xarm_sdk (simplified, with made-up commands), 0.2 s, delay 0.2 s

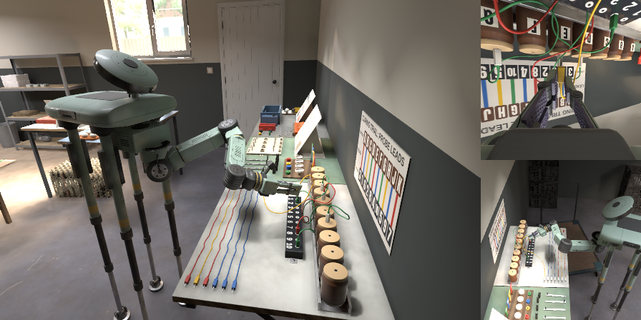R 818 122 998, 67 66 -33, -70 71 -1, 11. Base. Camera 1137 -781 1501, -49 79 -38, 86 51 -3
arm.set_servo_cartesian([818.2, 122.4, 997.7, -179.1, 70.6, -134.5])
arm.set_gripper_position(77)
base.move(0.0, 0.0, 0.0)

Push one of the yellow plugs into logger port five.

arm.set_servo_cartesian([814.8, 141.3, 925.4, -178.9, 80.6, -133.4])
arm.set_gripper_position(1)
base.move(-0.1, 0.0, 0.0)
